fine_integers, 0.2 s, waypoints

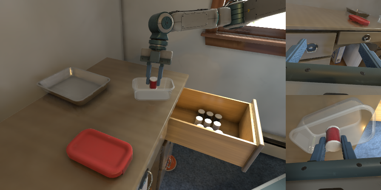R 489 -533 829, 21 29 -93, -82 58 0, 30. L 745 184 803, 34 -94 -7, -93 -35 11, 110. Camera 721 -43 1155, -29 -76 -58, -94 35 2
48890,-53282,82925,-12883,24913,2399,3033,74467,18378,80283,15582,-9706,13411,11000

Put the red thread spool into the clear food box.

49105,-53147,80450,-13014,24913,2438,0,74458,18388,80284,15563,-9701,13427,11000
